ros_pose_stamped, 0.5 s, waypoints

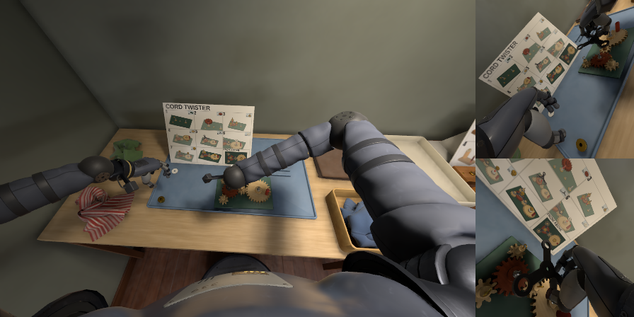R 465 -73 96, -2 -22 -98, 99 -15 1, 5, tips 18 32 106, 18 60 108, 6 45 63, -10 43 56, -22 42 51. L 470 258 145, 0 0 -100, -77 64 0, 42, tips 15 -18 124, 24 -75 126, 6 -75 125, -10 -40 66, -21 -39 60. Camera 124 -8 692, 60 -7 -79, -12 -99 0
right_pose: {position: {x: 0.4648, y: -0.0725, z: 0.0963}, orientation: {x: 0.755, y: 0.647, z: -0.079, w: 0.076}}
right_gripper: {position: 0.0055}
right_thumb: {thumb_x: 0.0181, thumb_y: 0.0321, thumb_z: 0.1064}
right_index: {index_x: 0.0180, index_y: 0.0601, index_z: 0.1079}
right_middle: {middle_x: 0.0063, middle_y: 0.0450, middle_z: 0.0627}
right_ring: {ring_x: -0.0103, ring_y: 0.0432, ring_z: 0.0557}
right_little: {little_x: -0.0223, little_y: 0.0418, little_z: 0.0507}
left_pose: {position: {x: 0.4702, y: 0.2579, z: 0.1449}, orientation: {x: -0.422, y: 0.906, z: -0.001, w: 0.000}}
left_gripper: {position: 0.0418}
left_thumb: {thumb_x: 0.0149, thumb_y: -0.0183, thumb_z: 0.1243}
left_index: {index_x: 0.0239, index_y: -0.0752, index_z: 0.1258}
left_middle: {middle_x: 0.0058, middle_y: -0.0750, middle_z: 0.1248}
left_ring: {ring_x: -0.0098, ring_y: -0.0401, ring_z: 0.0659}
left_little: {little_x: -0.0210, little_y: -0.0394, little_z: 0.0599}

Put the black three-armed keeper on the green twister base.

right_pose: {position: {x: 0.4491, y: -0.0402, z: 0.0832}, orientation: {x: 0.754, y: 0.647, z: -0.077, w: 0.077}}
right_gripper: {position: 0.0000}
right_thumb: {thumb_x: 0.0171, thumb_y: 0.0331, thumb_z: 0.1052}
right_index: {index_x: 0.0188, index_y: 0.0551, index_z: 0.1050}
right_middle: {middle_x: 0.0062, middle_y: 0.0448, middle_z: 0.0634}
right_ring: {ring_x: -0.0107, ring_y: 0.0432, ring_z: 0.0559}
right_little: {little_x: -0.0213, little_y: 0.0410, little_z: 0.0513}
left_pose: {position: {x: 0.4700, y: 0.2576, z: 0.1448}, orientation: {x: -0.422, y: 0.906, z: -0.001, w: 0.000}}
left_gripper: {position: 0.0415}
left_thumb: {thumb_x: 0.0150, thumb_y: -0.0183, thumb_z: 0.1243}
left_index: {index_x: 0.0238, index_y: -0.0757, index_z: 0.1257}
left_middle: {middle_x: 0.0058, middle_y: -0.0751, middle_z: 0.1248}
left_ring: {ring_x: -0.0098, ring_y: -0.0400, ring_z: 0.0658}
left_little: {little_x: -0.0213, little_y: -0.0395, little_z: 0.0598}
